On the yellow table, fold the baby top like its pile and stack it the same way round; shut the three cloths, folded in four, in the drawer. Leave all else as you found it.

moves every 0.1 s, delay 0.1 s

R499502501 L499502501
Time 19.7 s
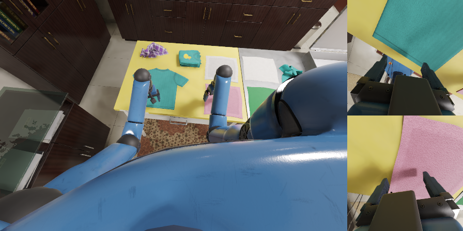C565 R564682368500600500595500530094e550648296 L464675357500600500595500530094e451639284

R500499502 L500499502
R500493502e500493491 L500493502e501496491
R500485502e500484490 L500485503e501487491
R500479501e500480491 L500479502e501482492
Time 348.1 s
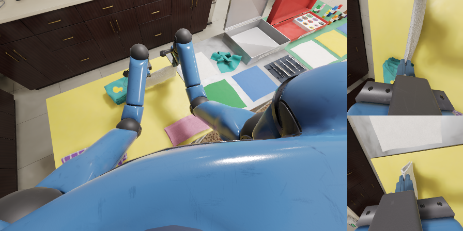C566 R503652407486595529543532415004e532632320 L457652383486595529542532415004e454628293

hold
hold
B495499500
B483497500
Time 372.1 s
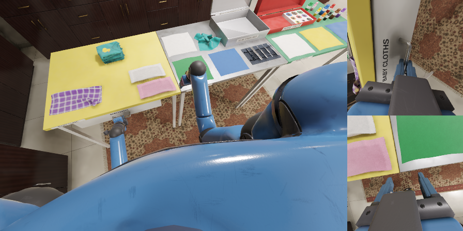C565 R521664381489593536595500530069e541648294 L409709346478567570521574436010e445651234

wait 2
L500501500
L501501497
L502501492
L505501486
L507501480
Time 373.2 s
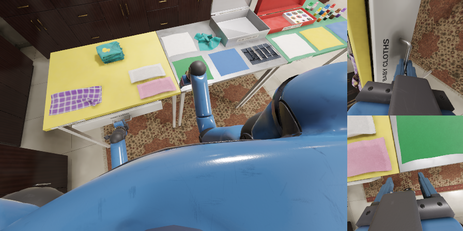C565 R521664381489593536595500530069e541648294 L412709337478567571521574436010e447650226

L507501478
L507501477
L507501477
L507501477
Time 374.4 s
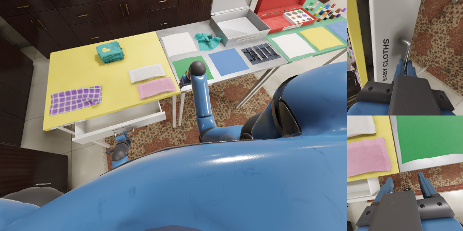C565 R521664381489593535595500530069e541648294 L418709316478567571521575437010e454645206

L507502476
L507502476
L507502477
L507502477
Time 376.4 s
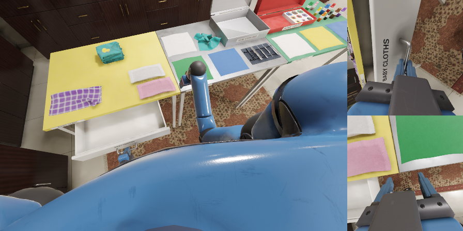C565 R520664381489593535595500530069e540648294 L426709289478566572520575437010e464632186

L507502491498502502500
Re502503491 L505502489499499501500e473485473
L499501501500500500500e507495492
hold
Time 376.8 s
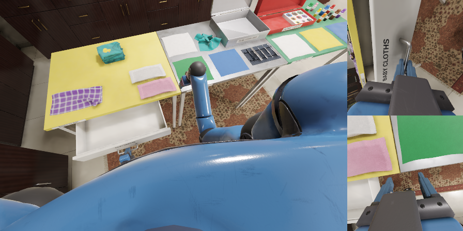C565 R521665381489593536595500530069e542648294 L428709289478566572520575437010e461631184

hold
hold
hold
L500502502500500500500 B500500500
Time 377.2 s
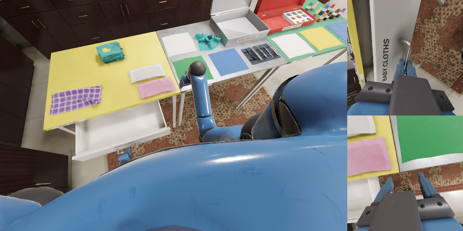C565 R521664381489593536595500530069e541648294 L427709290479566572521575437010e465631187

hold
hold
hold
hold
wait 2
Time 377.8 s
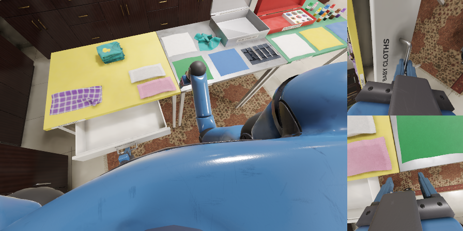C565 R521664381489593536595500530069e541648294 L427709290479566572521575437010e465631187

hold
L499501502500500500507
L499501503500499501512e497493489
Le491493487
L499500502499499501520
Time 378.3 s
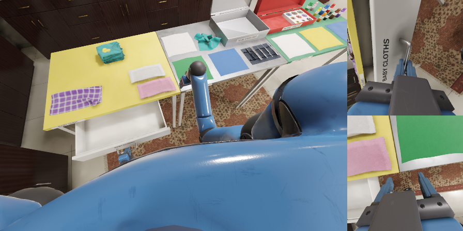C565 R520664381489593536595500530069e540648294 L426709290478566571521575437010e464631186

L501495496496500500500
L503487491494500499500
L501475494491499497500
L498466501488497494500
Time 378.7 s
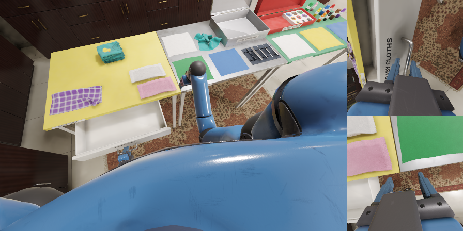C565 R521664381489593536595500530069e541648294 L427705288478570568521572434030e462630183

L495466507488495492500
L494469511490494492503
L493472515493491492500
L492474519495488491500
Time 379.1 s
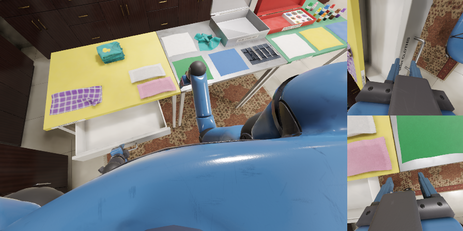C565 R521664381489593536595500530069e541648294 L425690290482582555532557425030e462632187

L491477523496487491500
L490479526496487491504
L490483527496488491500
L490487527496488491500
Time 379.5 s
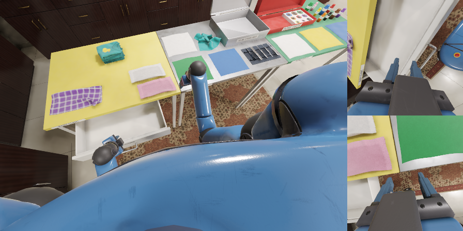C565 R521664381489593536595500530069e541648295 L422679299484587546553547430034e456642202

L490490526498487491500
L490491525500486493500
L490492524501485494500
L490493524502485494503
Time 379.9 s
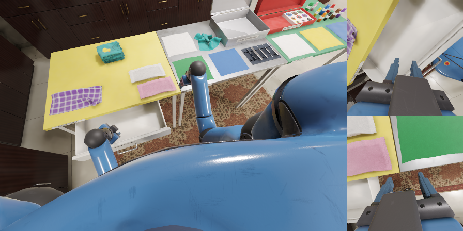C565 R521664381489593536595500530069e541648294 L418673310486591540572537441034e450649219

L490493524502486494500
L490494525501486493504
L490494525501486493500
L490494525501486494500
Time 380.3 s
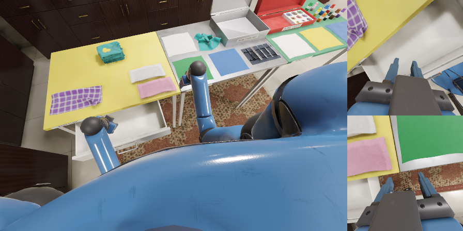C565 R521664381489593536595500530069e541648294 L413669320486591539586530459038e445651233

L489495526502485494500
L489496526502485494500
L489496525501486494500
L489496526501486494504
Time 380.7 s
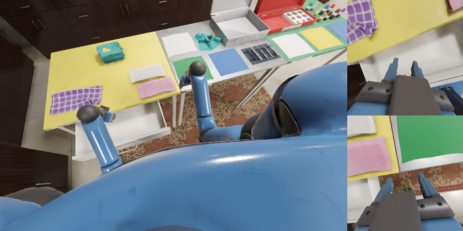C565 R521664381489593536595500530069e541648294 L409666331487592538596522481038e440651246

L489497526502485494500
L489498526502485494500
L489498526501486494500
L489499527501486494503
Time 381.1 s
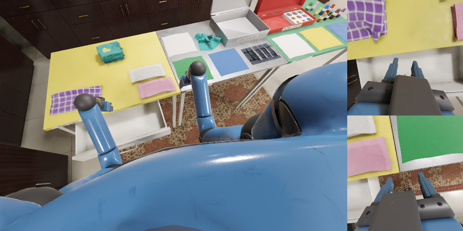C565 R521664381489593536595500530069e541648294 L404664342487592537599513503040e436649258

L489500526502486494500
L490500525502487494500
L492500520501490495500
L494501515501493497500
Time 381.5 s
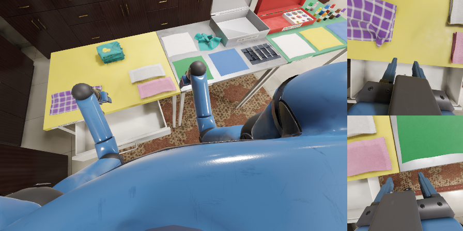C565 R521664381489593536595500530069e541648294 L400663353488593536597503524043e432646268

L496502508501496499500
hold
hold
hold
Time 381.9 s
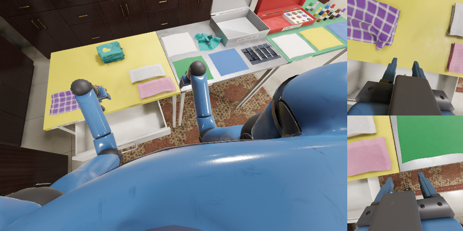C565 R521664381489593536595500530069e541648294 L399663356488592536595500531043e431644271

B503506500
B508517500
B513530500
B517541500
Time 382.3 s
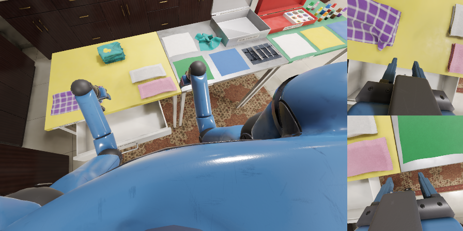C565 R520664381488593536595501530069e539648295 L398662356487592536595501530043e428645271

B521549500
B524554500
B525556501
B525556500
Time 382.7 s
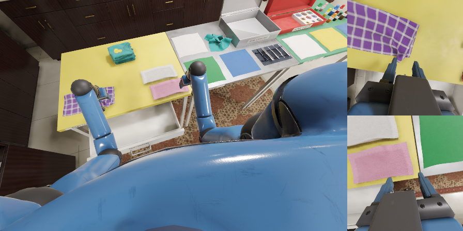C565 R521664381489593536595500530069e541648295 L399663356488592536595501530043e431645271

B523553500
L500501502 B520546500
B517538501
B512528500
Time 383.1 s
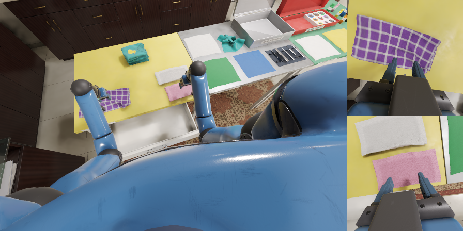C565 R521664381489593536595500530069e542648294 L399663356488592536595500530043e432644271

B507517500
hold
hold
hold
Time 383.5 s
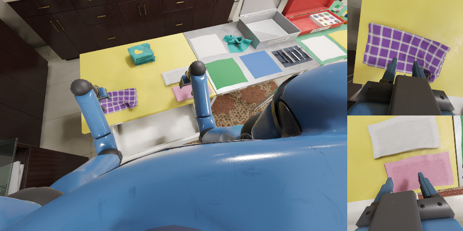C565 R521664381489593536595500530069e542648294 L399663356488593536595500530043e432644271

hold
hold
hold
hold
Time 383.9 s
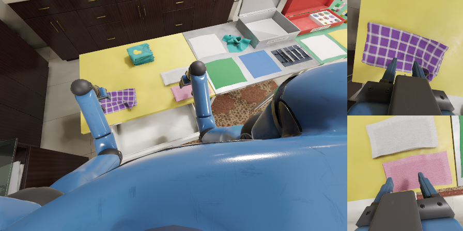C565 R521664381489593536595500530069e541648294 L398662356488592536595501530043e430644271

hold
hold
hold
hold
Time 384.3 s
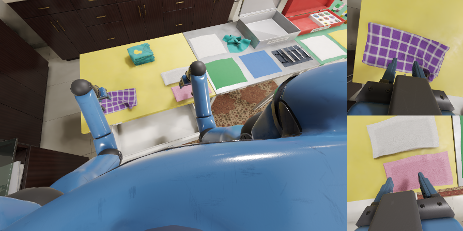C565 R521664381489593536595500530069e541648294 L399663356488592536595501530043e430644271

L499503501
R499503501e503496487 Le504498489
Re504491485 Le505493487
Re504488484 Le505490486
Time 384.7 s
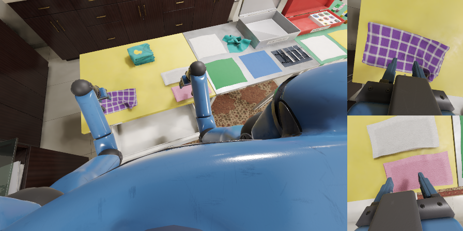C565 R521665381489593536595500530069e541648294 L399664356488593536595501530043e431645271

Re504487483 Le506489485
Re504485483 L499503502e506487485
Re504485483 Le506487485
Re504485483 Le506487485
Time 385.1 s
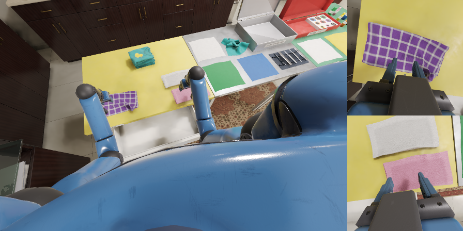C565 R521673381489593536595500530069e542649291 L399671356488592536595501530043e432646269

Re504485483 L499502502e506487485
R500502502e504487484 Le505489486
Re504490485 Le505492486
R500501501e503493486 L500501501e505495487
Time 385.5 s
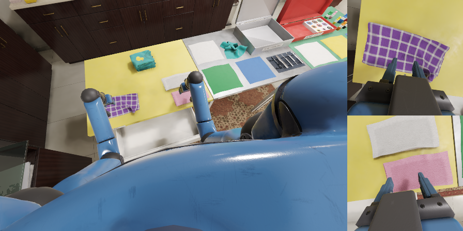C565 R521680381489593536595500530069e542650289 L398679356488592536595501530043e432646267

Re503496487 Le505498488
hold
hold
R504505504497500499500 L499502502
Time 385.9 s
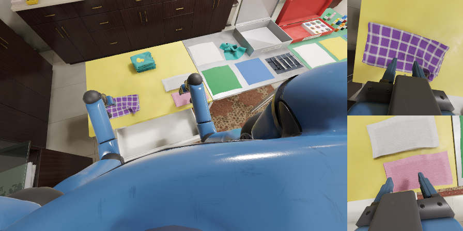C565 R521683381489593536595500530069e542650288 L399682356488592536595501530043e433647266

R509509506494500498500
R513514508491500497500
R516518510489500496500
R515521509487500496500
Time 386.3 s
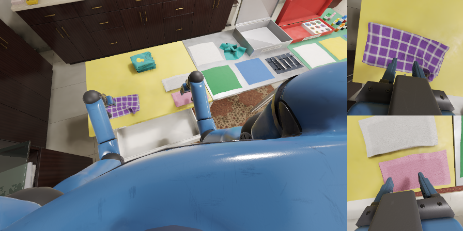C565 R524686383491596528595500530069e542649293 L399682356488592536595501530043e433647266

R512522507487500496500
R508523506488500496500
R505523505490500496500
R503520503493500497500
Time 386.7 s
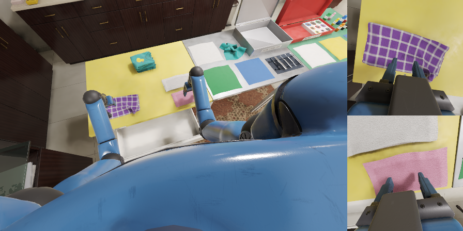C565 R530695385497600509595500530069e541645305 L398681356488592536595501530043e433647266

R501516502496500498500
R500509502
R499504502499500500500
hold
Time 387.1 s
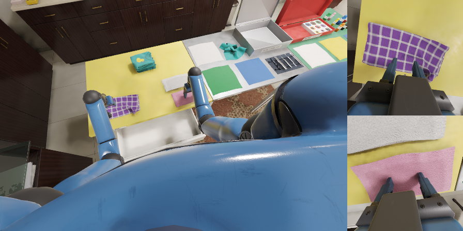C565 R531701386500600502595500531069e541643309 L399682356488592536595501530043e433647266

hold
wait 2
R499503503
R499504505
R499504505
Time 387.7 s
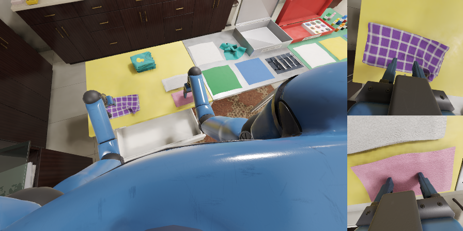C565 R531701386500600501595500531069e541643309 L398681356488592536595501530043e433647266

R499503504
hold
hold
hold
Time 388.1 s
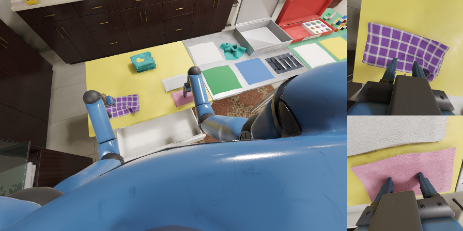C565 R530701387500600501595500531069e540643310 L398681356488592536595501530043e433647266

R500504502
R500505502
R499506502
R499506502500501500496
hold
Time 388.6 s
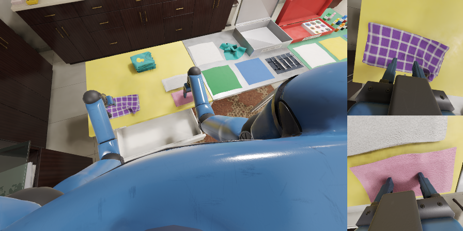C565 R530702387500600502595500530069e540643310 L399681356488592536595501530043e433647266

R500506502500500500500
hold
R500506502
R500507502
R500507502500500500494
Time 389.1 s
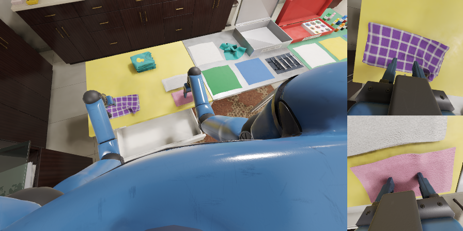C565 R530702387500600502595500530065e541643311 L399681356488592536595501530043e433647266

hold
R499506502499500500495
R499507502
R500507502500500500495
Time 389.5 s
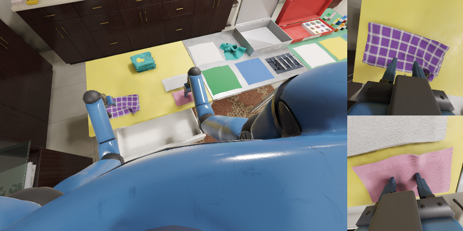C565 R530702387499600502595500530055e540643311 L399681356488592536595501530043e433647266

hold
R500507502500500500495
hold
R500507502499500500494
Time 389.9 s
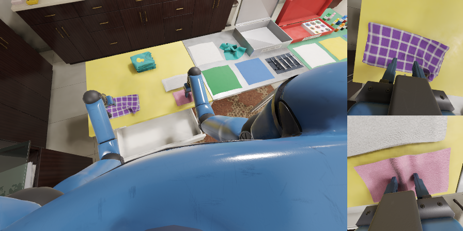C565 R530702387499600502595500530045e541643311 L399681356488592536595501530043e433647266

hold
R500507502500500500495
hold
R500507501499500500494
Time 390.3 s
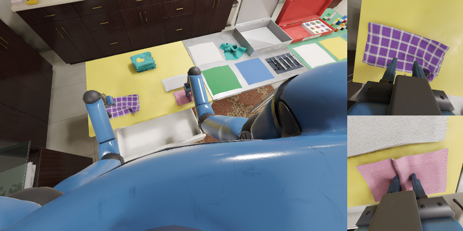C565 R530702387499600502595500530035e541643311 L399681356488592536595501530043e433647266

hold
R500508502500500500495
hold
R500507501499500500494
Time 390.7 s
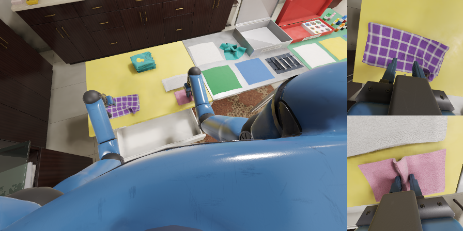C565 R530702387499600502595500530026e541643311 L399681356488592536595501530043e433647266

hold
R500508502499500500493
hold
R500507502500500500494
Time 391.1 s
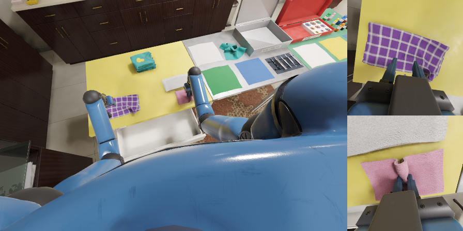C565 R530702387499600502595500530016e541643311 L399681356488592536595501530043e433647266

hold
R500507502500500500495
hold
R499507501499500500495
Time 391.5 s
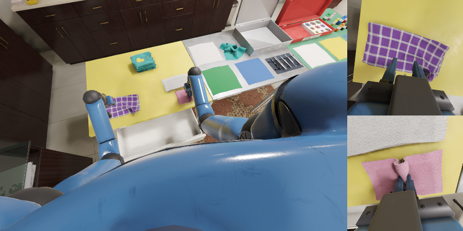C565 R530702387499600502595500530010e541643311 L399681356488592536595501530043e433647266

R499507501499500499495
hold
hold
R500507502
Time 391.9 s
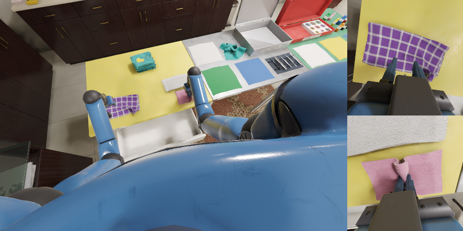C565 R530702387500600502595500531009e540643311 L399681356488592536595501530043e433647266

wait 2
R500502502500501500500
R500497501501501501500
R500490502
R500483502501500500500
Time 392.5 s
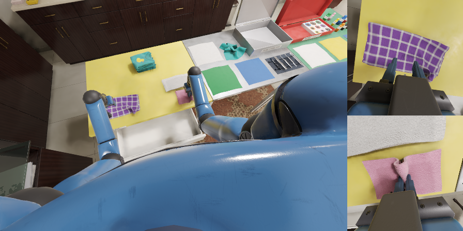C565 R530701386499600502595500530009e541643310 L399681356488592536595501530043e433647266

R499479502502500500500
R499478501502500501500
R500478501502500501500
R500479501503500501500
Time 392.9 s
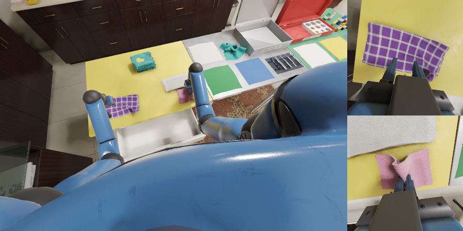C565 R530691386498600505595500530009e541643309 L399681356488592536595501530043e433647266

R500479501505500502500
R500479501505500502500
R500480499506500502500
R499483497508500502500
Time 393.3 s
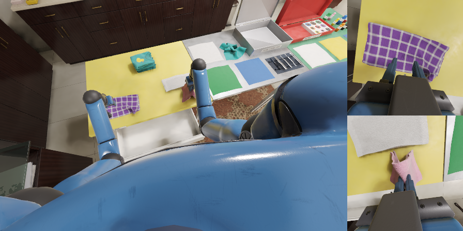C565 R531681386496599512595500530009e541644306 L398681356488592536595501530043e433647266

R498487495508500502500
R498491495506500502500
R499497498
hold
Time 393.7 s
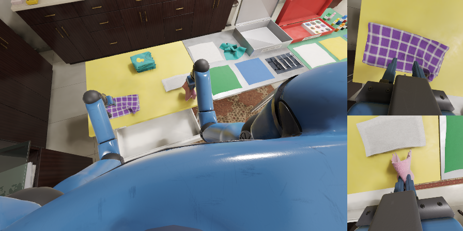C565 R530674383493597523595500530009e542647300 L398681356488592536595501530043e433647266

hold
hold
hold
hold
